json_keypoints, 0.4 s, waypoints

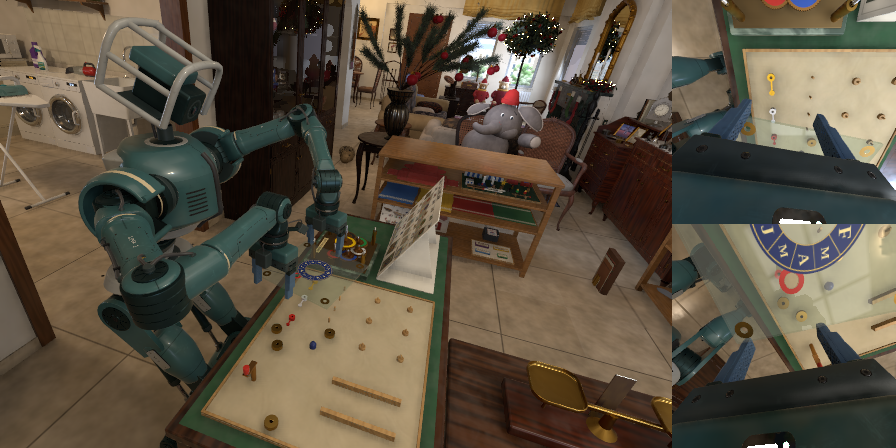R 362 -172 168, 0 -3 -100, 91 -40 1, 87. L 456 37 168, 2 4 -100, 92 -40 0, 87. Base. Camera 555 -829 714, -7 88 -47, 99 13 9
{"right": {"points": [362.1, -169.3, 288.4, 313.3, -150.9, 167.9, 410.8, -194.0, 168.9]}, "left": {"points": [453.7, 32.4, 287.9, 504.8, 15.7, 168.0, 406.8, 58.8, 168.1]}, "base": [0.0, 0.0, 0.000]}

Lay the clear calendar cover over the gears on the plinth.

{"right": {"points": [362.4, -163.1, 290.4, 314.7, -141.4, 170.0, 413.4, -181.3, 170.8]}, "left": {"points": [450.5, 22.6, 290.1, 500.7, 3.1, 170.5, 402.4, 42.7, 169.7]}, "base": [2.0, 14.6, 0.011]}
